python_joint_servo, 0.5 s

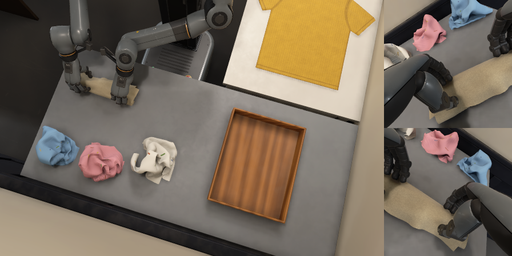R joints -3 22 -24 97 16 -53 26, 505 -198 41, -10 17 -98, 99 5 -10, 36, tips 17 20 123, 26 73 124, 6 73 125, -15 73 121. L joints 23 14 -65 80 -3 -60 82, 502 -56 40, -7 -17 -98, -99 -6 9, 36, tips 17 -21 123, 26 -73 125, 6 -73 125, -15 -73 121. Torso joints 820. Base. Camera 783 347 1165, -19 -6 -98, -30 95 0
right.servo_j([-0.045, 0.392, -0.410, 1.688, 0.275, -0.918, 0.450])
right.gripper.move(0.036)
right.move_thumb(0.017, 0.020, 0.123)
right.move_index(0.026, 0.073, 0.124)
right.move_middle(0.006, 0.073, 0.125)
right.move_ring(-0.015, 0.073, 0.121)
left.servo_j([0.410, 0.243, -1.132, 1.399, -0.054, -1.051, 1.436])
left.gripper.move(0.036)
left.move_thumb(0.017, -0.021, 0.123)
left.move_index(0.026, -0.073, 0.125)
left.move_middle(0.006, -0.073, 0.125)
left.move_ring(-0.015, -0.073, 0.121)
torso.move(0.820)
base.move(0.000, 0.000, 0.000)

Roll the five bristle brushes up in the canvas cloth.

right.servo_j([0.006, 0.401, -0.411, 1.665, 0.345, -1.032, 0.448])
right.gripper.move(0.035)
right.move_thumb(0.017, 0.021, 0.123)
right.move_middle(0.006, 0.073, 0.124)
left.servo_j([0.455, 0.232, -1.112, 1.384, 0.112, -1.097, 1.365])
left.move_thumb(0.016, -0.021, 0.123)
left.move_index(0.026, -0.073, 0.124)
